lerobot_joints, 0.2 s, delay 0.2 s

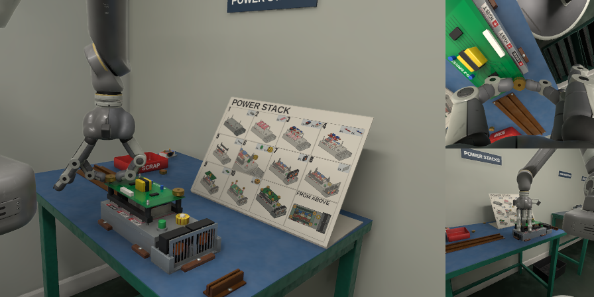R joints 47 28 63 135 -54 46 -95, 424 65 104, 0 0 -100, -66 75 0, 19, tips 0 -24 157, 30 106 171, 0 19 159, -30 98 175. Torso joints 748. Base. Camera -133 -564 391, 84 49 -24, 52 -85 6
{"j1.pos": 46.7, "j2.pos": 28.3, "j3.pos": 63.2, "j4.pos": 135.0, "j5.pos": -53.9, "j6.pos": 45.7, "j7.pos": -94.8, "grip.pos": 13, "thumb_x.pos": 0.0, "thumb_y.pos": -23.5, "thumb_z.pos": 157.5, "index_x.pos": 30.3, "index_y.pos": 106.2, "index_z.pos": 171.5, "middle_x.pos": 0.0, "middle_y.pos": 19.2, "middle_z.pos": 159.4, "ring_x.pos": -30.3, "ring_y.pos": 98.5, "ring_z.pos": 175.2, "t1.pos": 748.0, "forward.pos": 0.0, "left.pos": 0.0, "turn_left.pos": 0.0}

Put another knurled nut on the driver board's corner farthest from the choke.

{"j1.pos": 39.3, "j2.pos": 23.3, "j3.pos": 54.1, "j4.pos": 134.8, "j5.pos": -44.1, "j6.pos": 41.7, "j7.pos": -56.0, "grip.pos": 3, "thumb_x.pos": 0.0, "thumb_y.pos": -21.2, "thumb_z.pos": 156.2, "index_x.pos": 30.3, "index_y.pos": 107.8, "index_z.pos": 170.8, "middle_x.pos": 0.0, "middle_y.pos": 13.3, "middle_z.pos": 157.7, "ring_x.pos": -30.3, "ring_y.pos": 98.1, "ring_z.pos": 175.4, "t1.pos": 748.0, "forward.pos": 0.2, "left.pos": 0.0, "turn_left.pos": 0.0}
